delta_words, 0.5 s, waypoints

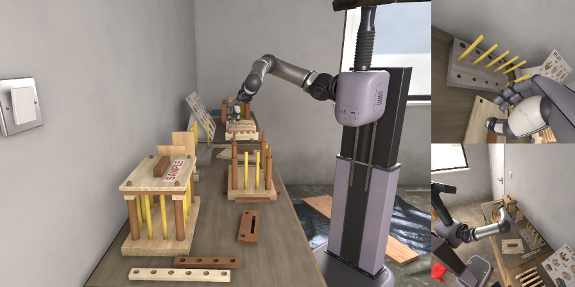R 76 258 1220, 1 100 4, -69 -2 73, 20, tips 12 23 105, 20 56 105, 5 56 106, -8 34 55. Base. Camera 483, -1 28 96, 100 2 0

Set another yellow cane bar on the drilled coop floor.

R left 92 up 1 away 190 tipnear 1 cw 13t500500500i500500500m500500500r500500500 B500500500
